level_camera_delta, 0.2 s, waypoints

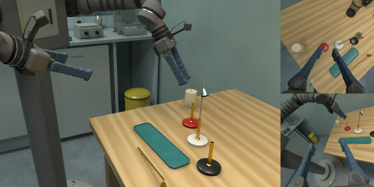R -186 199 662, 51 41 75, 73 25 -63, 96. L 157 299 836, 47 86 -20, -36 -2 -93, 37. Camera 1287, 0 39 92, 100 0 0

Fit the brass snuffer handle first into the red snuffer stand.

R541490496506510524497 L504474565501500501500
